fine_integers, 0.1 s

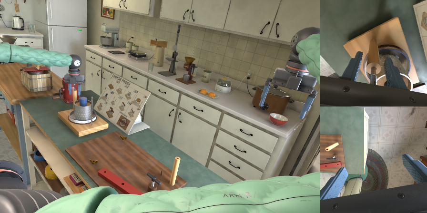R 741 -572 515, 0 0 -100, 0 -100 0, 110. L 900 555 171, 0 0 -100, 56 -83 0, 44. Base. Camera -30 -499 749, 83 39 -41, 48 -87 15
74067,-57165,51463,31383,-1,-14,11000,90017,55454,17068,29990,9186,-5,4409,0,0,0

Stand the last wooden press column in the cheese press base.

74016,-57173,51496,31394,1,-27,11000,90017,55480,18299,29991,9181,-2,4409,6,-11,0
